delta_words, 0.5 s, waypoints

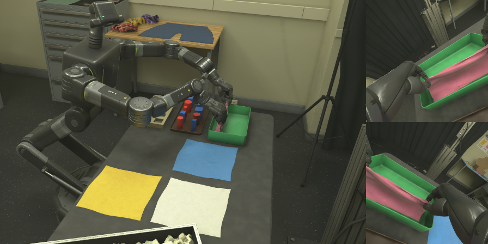R 206 845 1435, 16 98 9, 96 -13 -25, 0, tips 15 49 123, 16 64 125, 7 45 63, -10 43 56, -22 42 51. L 256 845 1631, 10 98 -15, -96 13 24, 0, tips 16 -49 123, 15 -66 124, 6 -45 65, -10 -43 58, -21 -41 53. Base. Camera 932, 2 51 86, 100 -4 0

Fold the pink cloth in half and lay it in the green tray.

R right 22 down 19 near 6 tipright 1 open 1t501511495i502488496m500500500r500500500l500500500 L right 22 down 19 near 6 tipright 1t499497499i500503499m500500500r500500500l500500500 B500500500
